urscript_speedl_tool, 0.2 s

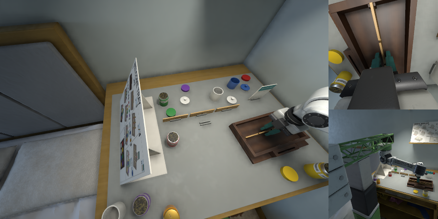R 477 482 186, 0 100 0, -27 0 96, 18. Base. Head -12 58. Camera 541, 0 85 53, 100 0 0

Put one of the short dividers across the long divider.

speedl(in_tool([0.081, 0.043, -0.130, 0.00, 0.00, 0.00]), a=5)
rq_move(207)
set_base([0.000, 0.000, 0.00])
set_head([0.00, 0.00])
